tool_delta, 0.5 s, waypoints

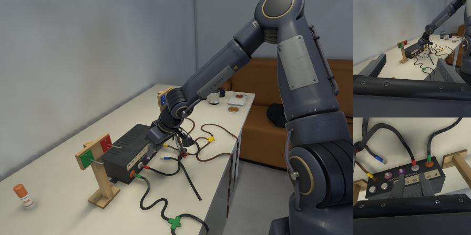R -117 425 539, -47 86 18, -56 -14 -81, 30. L 13 177 -64, -30 7 95, 93 22 28, 110. Camera 1315, -4 49 87, 100 8 0

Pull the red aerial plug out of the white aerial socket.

R505511528507512479500 L500500500500500500500
